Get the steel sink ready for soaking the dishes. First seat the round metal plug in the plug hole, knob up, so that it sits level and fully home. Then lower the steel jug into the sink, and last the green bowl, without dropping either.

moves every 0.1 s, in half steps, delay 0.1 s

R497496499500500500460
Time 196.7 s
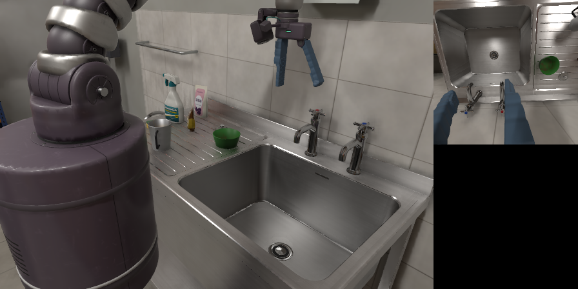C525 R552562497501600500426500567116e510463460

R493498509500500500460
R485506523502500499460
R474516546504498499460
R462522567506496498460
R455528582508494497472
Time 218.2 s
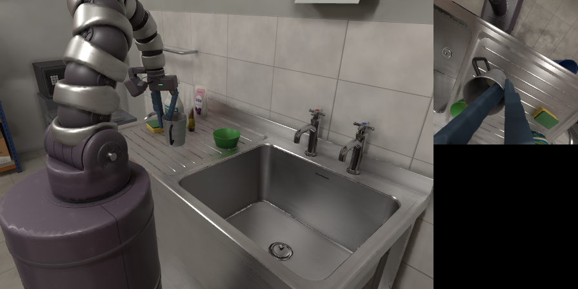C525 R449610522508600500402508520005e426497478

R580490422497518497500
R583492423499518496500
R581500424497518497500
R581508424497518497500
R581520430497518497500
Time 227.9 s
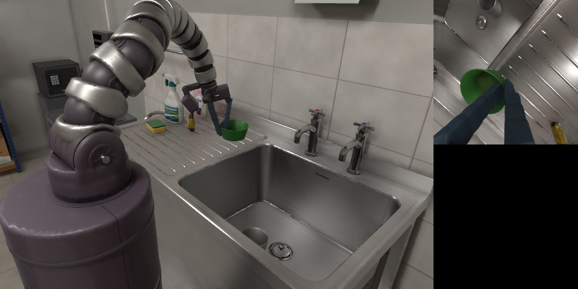C525 R505622535525597503403526495004e466513490

R555510412497486499500
R553524411497486499500
R551538411497486499500
R548544417499486498500
R546554422499486498500
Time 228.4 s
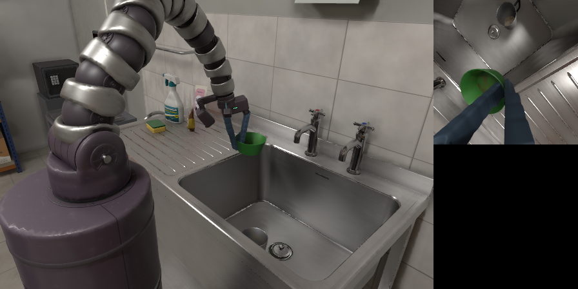C525 R520628512524597506405524482004e474506480

R539566426499486498500
R531576438499486496500
R523586447499486498500
R515594458499484498500
R509602465499484498500
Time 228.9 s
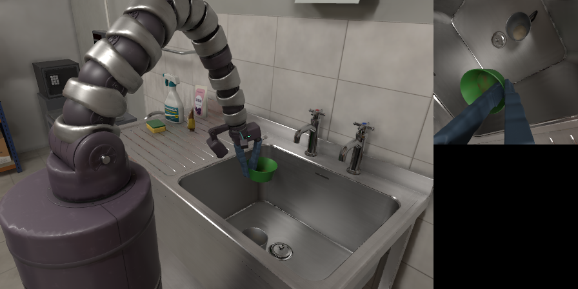C525 R529649495523597508408525469004e490517473

R504602475502486499500
R501606478502486499500
R503604486502484499500
R500602489502486499500
R501572496502490499500
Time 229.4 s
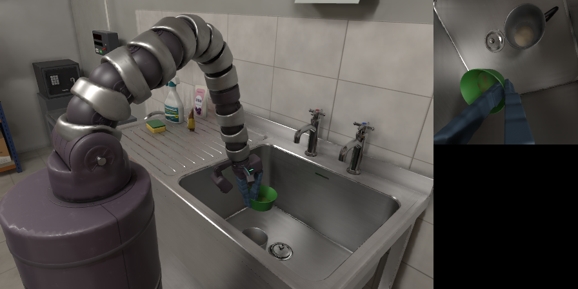C525 R531678489522597511413525457004e499541473

R497540499
R497524497502498499500
R496522499502498499500
R500522500
R503522501500498500500
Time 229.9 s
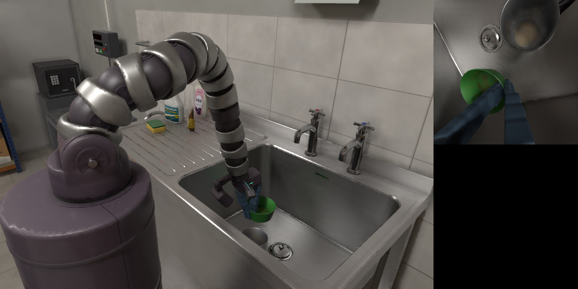C525 R531689488522597512415525453004e500555471

R500524500
R496526501503496501500
R496532499
R500540500
R499548498503498501500
